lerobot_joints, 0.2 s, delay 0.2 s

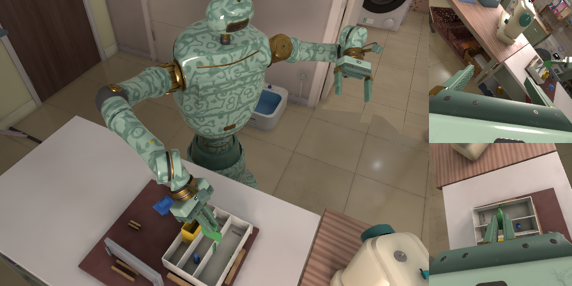R joints -44 134 51 74 -69 62 -37, 672 -317 172, 45 32 -84, 57 -82 0, 11. L joints 50 72 0 131 113 -87 -113, 483 290 263, 73 -44 -53, -29 -89 35, 110. Torso joints 246. Base. Camera 1062 -475 921, -63 28 -72, 42 91 -2
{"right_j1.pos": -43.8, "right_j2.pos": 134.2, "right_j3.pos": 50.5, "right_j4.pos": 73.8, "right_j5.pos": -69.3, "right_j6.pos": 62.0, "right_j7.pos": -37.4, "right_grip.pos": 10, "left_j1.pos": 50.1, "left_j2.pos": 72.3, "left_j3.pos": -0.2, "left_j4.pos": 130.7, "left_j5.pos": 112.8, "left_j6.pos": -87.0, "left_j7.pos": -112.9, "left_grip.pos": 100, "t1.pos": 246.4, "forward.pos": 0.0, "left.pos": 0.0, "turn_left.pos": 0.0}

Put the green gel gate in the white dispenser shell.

{"right_j1.pos": -50.2, "right_j2.pos": 139.1, "right_j3.pos": 51.8, "right_j4.pos": 69.0, "right_j5.pos": -67.1, "right_j6.pos": 56.9, "right_j7.pos": -36.1, "right_grip.pos": 0, "left_j1.pos": 49.8, "left_j2.pos": 72.3, "left_j3.pos": 0.0, "left_j4.pos": 130.6, "left_j5.pos": 112.9, "left_j6.pos": -86.9, "left_j7.pos": -113.0, "left_grip.pos": 100, "t1.pos": 246.4, "forward.pos": -0.1, "left.pos": 0.0, "turn_left.pos": 0.0}
